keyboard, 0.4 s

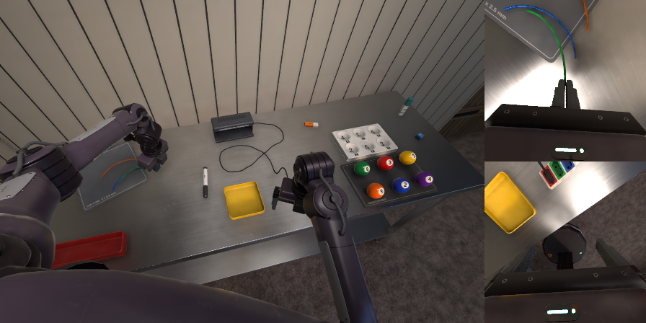R 152 620 283, 0 100 0, 96 0 -28, 110. L -325 732 508, -19 98 8, 39 0 92, 2. Base. Camera 797, 0 81 59, 100 0 0

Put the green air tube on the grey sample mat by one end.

L> a16 r66 s51 e1 x2
